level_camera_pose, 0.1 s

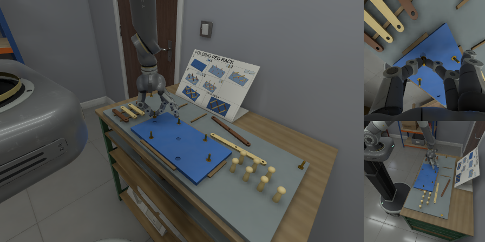R -95 401 660, 8 100 1, 99 -8 9, 3, tips 0 -16 176, 30 102 174, 0 10 178, -30 95 176. Base. Camera 493, 4 56 83, 100 -6 0
R476600415508600501599492509003t500500500i500500500m500500500r500500500 B500500500

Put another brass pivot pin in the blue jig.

R476602415507600501599493509000t500508497i500506496m500488495
